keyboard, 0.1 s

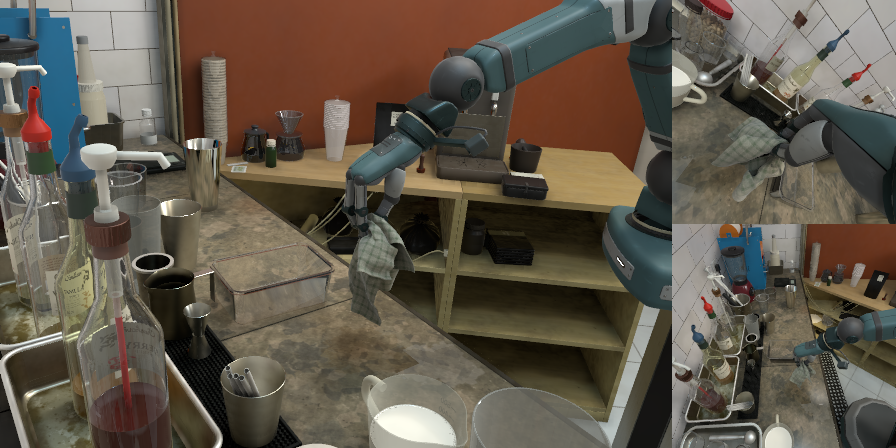R 64 348 771, -7 100 -2, -92 -7 -39, 0, tips 21 41 124, 22 56 127, 7 48 124. Camera 1445, 2 41 91, 100 -5 0

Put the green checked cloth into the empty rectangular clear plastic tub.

> a19 r1 w13 e1
